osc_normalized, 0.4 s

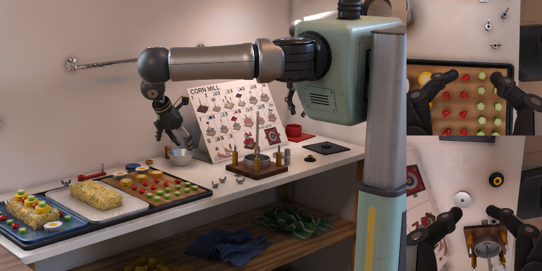R 499 -416 177, -2 -2 -100, -99 14 1, 32, tips 0 -26 145, 23 102 129, 0 24 146, -23 101 131. L 559 146 156, -5 -50 -86, -99 14 -3, 43, tips 0 32 145, 23 -102 129, 0 -30 146, -23 -103 129. Base. Camera -925 1640 748, 66 -71 -26, -73 -68 0

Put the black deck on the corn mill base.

[-0.079, -0.566, -0.086, 0.036, -0.010, -0.154, 0.49, 0.000, 0.000, 0.000, 0.000, 0.000, 0.000, 0.000, 0.000, 0.000, 0.000, 0.000, 0.000, 0.000, -0.002, 0.000, 0.000, 0.000, 0.000, 0.30, 0.000, 0.000, 0.000, 0.000, 0.000, 0.000, 0.000, 0.000, 0.000, 0.000, 0.000, 0.000, 0.000, 0.000, 0.000]
